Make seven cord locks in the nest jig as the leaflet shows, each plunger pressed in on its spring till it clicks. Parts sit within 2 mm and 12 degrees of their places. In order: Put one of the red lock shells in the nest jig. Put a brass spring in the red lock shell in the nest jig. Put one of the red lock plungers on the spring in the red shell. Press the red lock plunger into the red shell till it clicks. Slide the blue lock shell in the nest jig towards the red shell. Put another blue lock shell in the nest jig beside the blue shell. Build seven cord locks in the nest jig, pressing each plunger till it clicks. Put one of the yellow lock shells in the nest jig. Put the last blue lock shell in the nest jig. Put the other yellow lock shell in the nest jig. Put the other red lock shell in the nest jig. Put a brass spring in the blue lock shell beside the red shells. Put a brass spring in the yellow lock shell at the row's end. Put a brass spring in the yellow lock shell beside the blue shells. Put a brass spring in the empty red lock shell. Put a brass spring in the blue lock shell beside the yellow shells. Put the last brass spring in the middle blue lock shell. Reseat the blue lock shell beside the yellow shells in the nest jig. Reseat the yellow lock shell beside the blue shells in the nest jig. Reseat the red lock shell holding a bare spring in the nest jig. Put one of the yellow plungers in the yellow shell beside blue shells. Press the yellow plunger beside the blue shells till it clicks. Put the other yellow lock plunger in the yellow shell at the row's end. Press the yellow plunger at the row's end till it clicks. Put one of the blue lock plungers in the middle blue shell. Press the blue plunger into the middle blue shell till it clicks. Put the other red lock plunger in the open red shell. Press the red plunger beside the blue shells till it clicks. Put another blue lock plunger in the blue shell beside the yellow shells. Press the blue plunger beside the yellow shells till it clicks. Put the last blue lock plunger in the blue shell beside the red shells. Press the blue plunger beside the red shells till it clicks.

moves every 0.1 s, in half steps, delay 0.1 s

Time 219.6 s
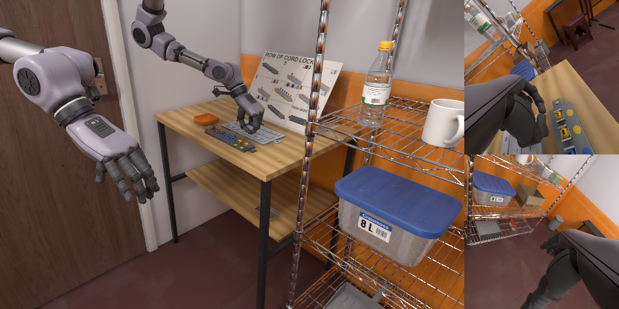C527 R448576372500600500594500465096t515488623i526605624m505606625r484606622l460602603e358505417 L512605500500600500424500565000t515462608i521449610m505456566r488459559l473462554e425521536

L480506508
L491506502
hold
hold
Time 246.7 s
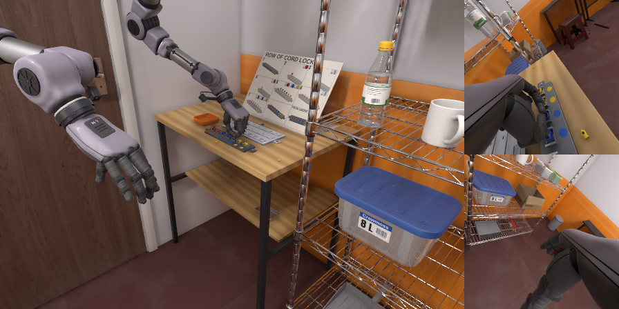C527 R448576372500600500594500465096t515488623i526605624m505606625r484606622l460602603e358505417 L501612508500600500425500566000t515462608i521449610m505456567r488459559l472461553e421516541

Lt500501500i500499500
Lt500501500
Lt500502500i500498500
Li500498500
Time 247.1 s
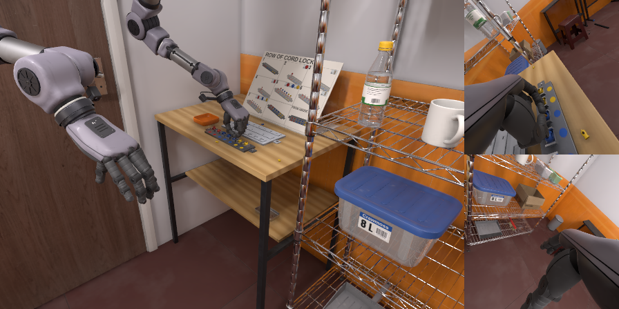C527 R448576372500600500594500465096t515488623i526605624m505606625r484606622l460602603e358505418 L501612508500600500425500566000t515463608i521448610m505456567r488459559l472461553e421516541

Lt500505500i501493500m500500502r500500501l500501501
Li501493500m500500504r500501504l500501503
Lt500502500m500500505r500501505l500501504
Lm500500505r500501505l500501504
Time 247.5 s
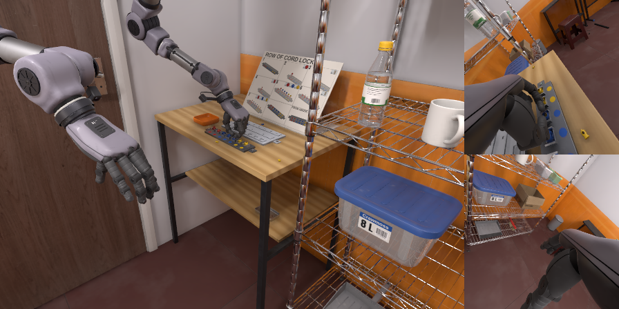C527 R448575372500600500594500465096t515488623i526605624m505606625r484606622l460602603e358505418 L501612508500600500425500566003t515467608i522442609m505456569r488459560l473461554e421516541

Ll500501503
L500496500m500500502r500500502
L500490500l500500501
L500484500
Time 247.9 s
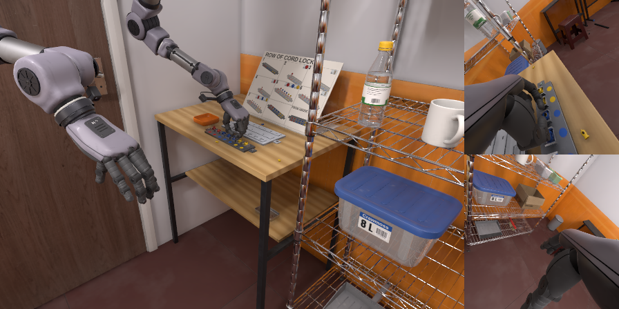C527 R448576372500600500594500465096t515488623i526605624m505606625r484606622l460602603e358505418 L501612508500600500425500566004t515467608i522440610m505456574r489460565l473462559e421516541

L500482500
L500486500
L498492500
L500496500
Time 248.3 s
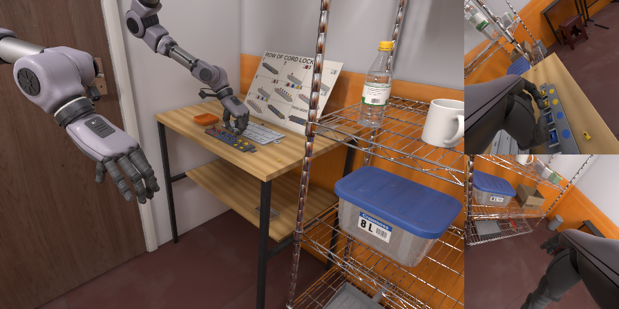C527 R448576372500600500594500465096t515488623i526605624m505606625r484606622l460602603e358505417 L501609508500600500425500566004t515467608i522440610m505457574r489460566l473462559e420514542

hold
hold
hold
L498488500500500502500
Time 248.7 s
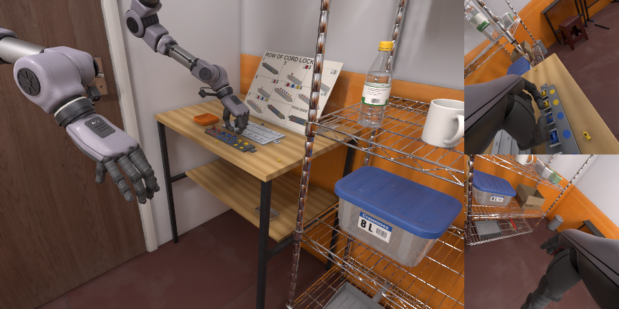C527 R448576372500600500594500465096t515488623i526605624m505606625r484606622l460602603e358505417 L501608508500600500425500566004t515467608i522440610m505457574r489460566l473462559e420514543

L498478502499496506500
L497476507495484515500
L496480511491472525500
L493486515492462533500
